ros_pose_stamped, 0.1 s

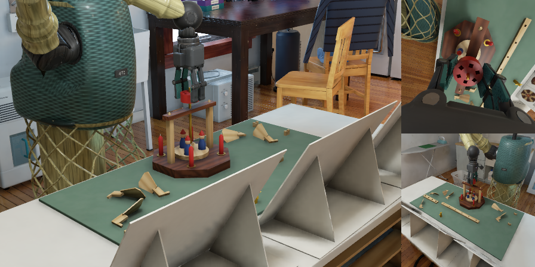R 650 -135 232, 0 0 -100, 100 -6 0, 54. Base. Camera 1743 -1377 702, -61 72 -34, 77 64 -2
pose: {position: {x: 0.6500, y: -0.1354, z: 0.2323}, orientation: {x: -0.729, y: -0.685, z: -0.001, w: 0.000}}
gripper: {position: 0.0542}
base: {forward: 0.0000, left: 0.0000, turn_left: 0.000}

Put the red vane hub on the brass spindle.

pose: {position: {x: 0.6498, y: -0.1348, z: 0.2320}, orientation: {x: -0.729, y: -0.685, z: -0.001, w: 0.000}}
gripper: {position: 0.0654}
